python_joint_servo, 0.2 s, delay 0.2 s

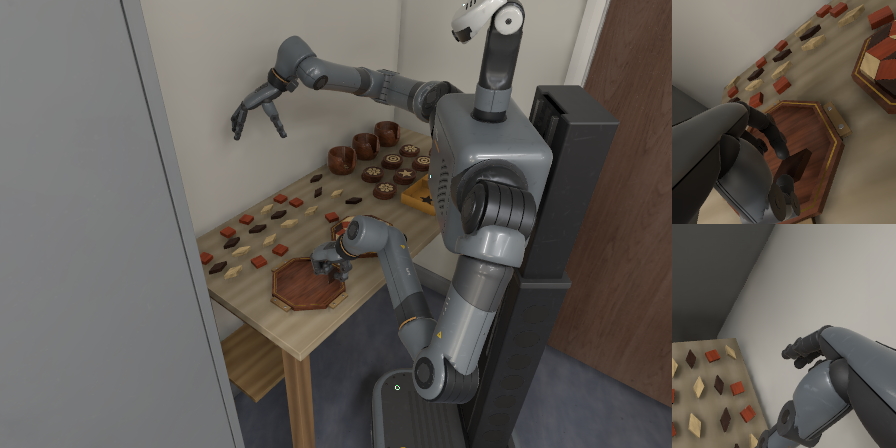R joints 36 73 -16 128 63 -89 51, 549 -256 329, 0 0 -100, 100 0 0, 96, tips 17 -13 122, 29 106 123, 6 107 125, -18 107 121. L joints 14 34 -68 130 -2 -75 49, 365 -27 40, 1 -1 -100, -85 53 -2, 9, tips 17 -28 108, 25 -62 109, 6 -45 64, -13 -42 57. Torso joints 686. Base. Camera 331 872 868, 2 -80 -59, -100 -1 -1
right.servo_j([0.637, 1.271, -0.287, 2.226, 1.094, -1.553, 0.884])
right.gripper.move(0.096)
right.move_thumb(0.017, -0.013, 0.122)
right.move_index(0.029, 0.106, 0.123)
right.move_middle(0.006, 0.107, 0.125)
right.move_ring(-0.018, 0.107, 0.121)
left.servo_j([0.245, 0.600, -1.183, 2.273, -0.040, -1.309, 0.846])
left.gripper.move(0.009)
left.move_thumb(0.017, -0.028, 0.108)
left.move_index(0.025, -0.062, 0.109)
left.move_middle(0.006, -0.045, 0.064)
left.move_ring(-0.013, -0.042, 0.057)
torso.move(0.686)
base.move(0.000, 0.000, 0.000)

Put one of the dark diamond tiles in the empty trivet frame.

right.servo_j([0.638, 1.271, -0.287, 2.227, 1.094, -1.555, 0.885])
left.servo_j([0.216, 0.648, -1.187, 2.299, -0.067, -1.291, 0.878])
left.gripper.move(0.000)
left.move_thumb(0.018, -0.035, 0.105)
left.move_index(0.025, -0.054, 0.106)
left.move_ring(-0.013, -0.041, 0.058)
